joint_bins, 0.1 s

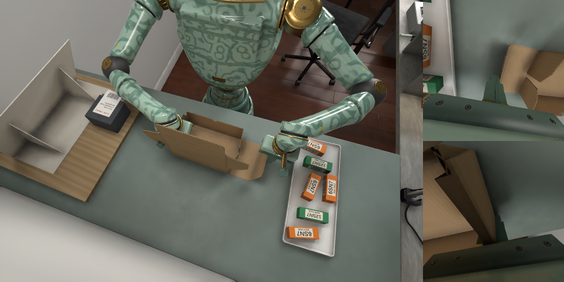R joints 71 20 -78 90 130 -125 115, 397 -67 25, -38 0 -92, -3 -100 2, 9. L joints 60 59 -57 111 114 -113 81, 441 284 73, 0 -12 -99, -4 -99 11, 0. Torso joints 323. Base. Camera 765 210 820, -40 -17 -90, -33 94 -4

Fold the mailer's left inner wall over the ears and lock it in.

128 128 128 128 128 128 128 15 120 130 135 124 132 142 114 11 128 128 128 128
